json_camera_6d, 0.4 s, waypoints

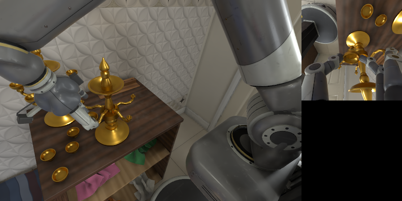R -203 52 478, 20 51 83, -66 -56 50, 42, tips 0 -35 176, 30 102 174, 0 30 178, -30 94 177. Base. Camera 571, 8 -77 -63
{"arm": {"position": [-0.203, 0.052, 0.478], "rotation": [-0.724, 0.652, -0.226, -0.660, -0.557, 0.505], "gripper": 0.042, "thumb": [0.000, -0.035, 0.176], "index": [0.030, 0.102, 0.174], "middle": [0.000, 0.030, 0.178], "ring": [-0.030, 0.094, 0.177]}, "base": [0.000, 0.000, 0.000]}

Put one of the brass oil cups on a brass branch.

{"arm": {"position": [-0.203, 0.054, 0.480], "rotation": [-0.724, 0.652, -0.226, -0.660, -0.557, 0.504], "gripper": 0.047, "thumb": [0.000, -0.038, 0.176], "index": [0.030, 0.103, 0.174], "middle": [0.000, 0.034, 0.178], "ring": [-0.030, 0.094, 0.177]}, "base": [0.000, 0.000, 0.000]}
